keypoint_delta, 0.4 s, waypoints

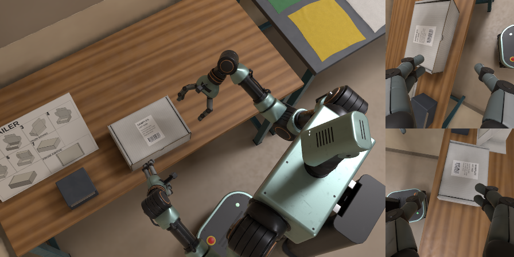R 80 1444 668, -51 77 -39, -69 -9 72, 90, tips 0 -54 146, 12 52 147, -12 53 147. L -33 1491 415, 1 78 62, 64 47 -61, 90, tips 0 54 146, 12 -53 147, -12 -53 147. Base. Camera 2476, 6 93 37, 100 -6 0

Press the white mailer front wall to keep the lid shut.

R500500500503500497497500503t500500500i500500500m500501501 L484467499519503474499528482t500500500i500500500m500500500 B500500500
